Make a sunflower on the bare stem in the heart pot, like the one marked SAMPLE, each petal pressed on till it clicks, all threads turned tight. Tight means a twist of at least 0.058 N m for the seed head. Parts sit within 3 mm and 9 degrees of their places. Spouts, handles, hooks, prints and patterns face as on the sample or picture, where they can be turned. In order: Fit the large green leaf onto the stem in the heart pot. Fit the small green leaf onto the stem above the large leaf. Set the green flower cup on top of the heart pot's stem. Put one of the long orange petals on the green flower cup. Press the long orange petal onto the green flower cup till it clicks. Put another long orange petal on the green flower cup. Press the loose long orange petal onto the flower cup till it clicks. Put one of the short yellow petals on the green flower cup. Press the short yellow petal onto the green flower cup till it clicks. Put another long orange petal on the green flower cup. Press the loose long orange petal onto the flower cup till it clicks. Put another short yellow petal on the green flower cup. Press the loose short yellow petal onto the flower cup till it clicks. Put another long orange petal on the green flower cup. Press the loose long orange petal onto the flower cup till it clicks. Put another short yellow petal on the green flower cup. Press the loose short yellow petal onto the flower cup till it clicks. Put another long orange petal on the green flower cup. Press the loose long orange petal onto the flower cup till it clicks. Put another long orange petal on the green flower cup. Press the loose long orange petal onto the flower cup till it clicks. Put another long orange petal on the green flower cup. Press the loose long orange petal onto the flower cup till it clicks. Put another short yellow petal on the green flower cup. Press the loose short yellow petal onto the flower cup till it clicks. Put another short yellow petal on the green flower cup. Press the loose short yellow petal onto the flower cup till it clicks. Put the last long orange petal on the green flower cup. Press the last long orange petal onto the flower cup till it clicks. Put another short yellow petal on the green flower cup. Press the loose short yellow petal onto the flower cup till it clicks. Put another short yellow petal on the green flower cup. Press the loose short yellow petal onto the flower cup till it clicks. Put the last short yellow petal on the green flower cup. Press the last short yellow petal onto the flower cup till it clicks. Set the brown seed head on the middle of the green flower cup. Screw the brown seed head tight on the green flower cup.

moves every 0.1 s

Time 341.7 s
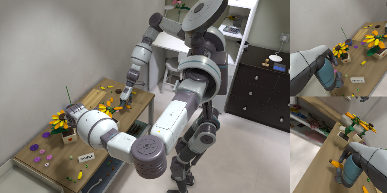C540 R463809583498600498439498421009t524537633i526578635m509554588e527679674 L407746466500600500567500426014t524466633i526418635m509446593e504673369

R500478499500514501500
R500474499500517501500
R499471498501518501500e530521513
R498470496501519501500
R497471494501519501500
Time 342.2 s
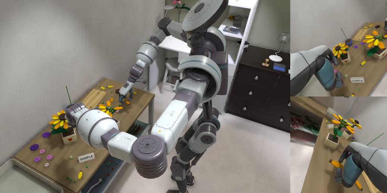C540 R463795582498600500418498442009t524537633i526578635m509554588e544690683 L407745466500600500567500426014t524466633i526418635m509446593e504673369

R497472493501519501500
R497472491501519501500
R497473489501518501500
R496473487501518501500
R495474485501519500500e479502489
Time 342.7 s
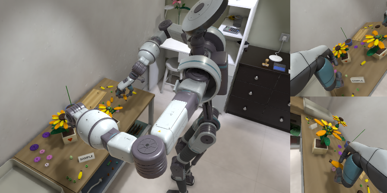C540 R461780578496600502404497474009t524537633i526578635m509554588e543695681 L407745466500600500567500426014t524466633i526418635m509446593e504673369

R494476484501519500500e473501485
R493478482501518500500
R493481480502518500500
R492482478502519500500
R492484475502519500500
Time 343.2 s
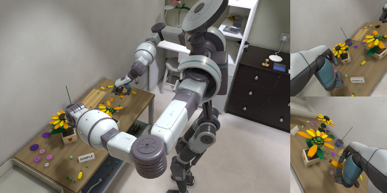C540 R458768568497600503400497509009t524537633i526578635m509554588e527697672 L407745466500600500567500426014t524466633i526418635m509446593e504673369

R491487473502518499500
R490490472502518499500
R489494472501519499500e457503458
R490499472501518499500e456492456
R490504474502517500500e459486457
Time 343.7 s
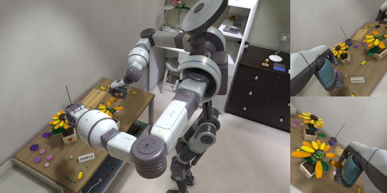C540 R453764554500600504409498542009t524537633i526578635m509554588e506699652 L407746466500600500567500426014t524466633i526418635m509446593e504673369

R491508477502516500500e466488460
R495511486501511499500e479492473
R499511495501505499500e489493487
R500507501e495491495
R500504502e496489498
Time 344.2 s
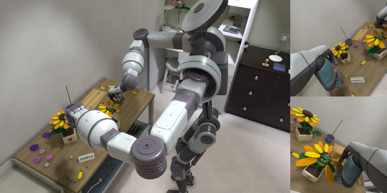C540 R450768548501600506418497557009t524537633i526578635m509554588e496694640 L407746466500600500567500426014t524466633i526418635m509446593e504673369

R499502502e497487499
R499503501e497488499
Re497487498
Re497488498
hold
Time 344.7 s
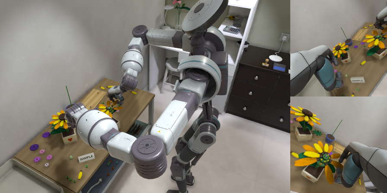C540 R450769549501600506418497557009t524537633i526578635m509554588e494687639 L407745466500600500567500426014t524466633i526418635m509446593e504673369

hold
hold
R499500500
hold
R500500500
hold
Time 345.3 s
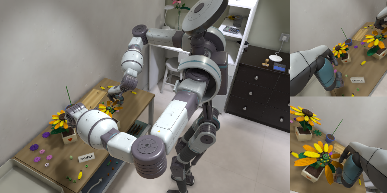C540 R450769549501600506418497557009t524537633i526578635m509554588e494687639 L407745466500600500567500426014t524466633i526418635m509446593e504673369

R500501501
R499503502
R498504503
R498504503
R499504502
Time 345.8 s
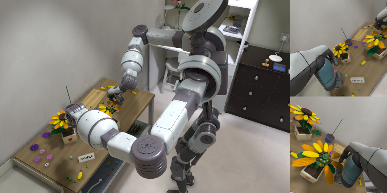C540 R449771550501600506418497557009t524537633i526578635m509554588e494687640 L407745466500600500567500426014t524466633i526418635m509446593e504673369

R500505501
R500505500
R500504500
hold
R500501500
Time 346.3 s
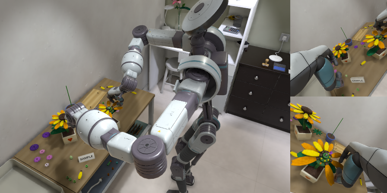C540 R449772550501600506418497557009t524537633i526578635m509554588e494688640 L407745466500600500567500426014t524466633i526418635m509446593e504673369

hold
hold
hold
R499500500
R499500501
R498500501
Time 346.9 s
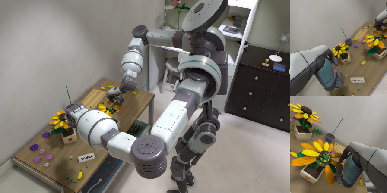C540 R449773550501600506418497557009t524537633i526578635m509554588e494688640 L407745466500600500567500426014t524466633i526418635m509446593e504673369

R498500501
hold
R499501500501500500500
hold
R500501499501500499500
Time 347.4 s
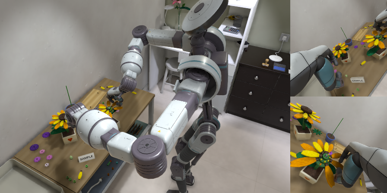C540 R448773550501600507418497557009t524537633i526578635m509554588e494688639 L407745466500600500567500426014t524466633i526418635m509446593e504673369

R501501499
R501501500
R501501501501500500500
hold
R499500500
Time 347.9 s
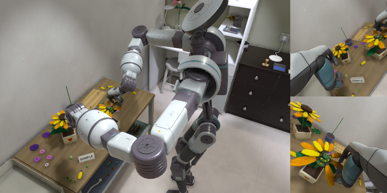C540 R448773551502600508418497557009t524537633i526578635m509554588e494688638 L407745466500600500567500426014t524466633i526418635m509446593e504673369

hold
hold
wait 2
Rt501500500i500499500
Rt500499500i500501500
hold
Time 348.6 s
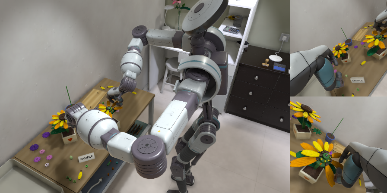C540 R448773551502600509418497557010t524536633i526579635m509554588e494688638 L407745466500600500567500426014t524466633i526418635m509446593e504673369

Rt500498500i500502500
Ri500502500
Rt500496500i499504500
Rt500497500i499504500m500500502
Rm500500503
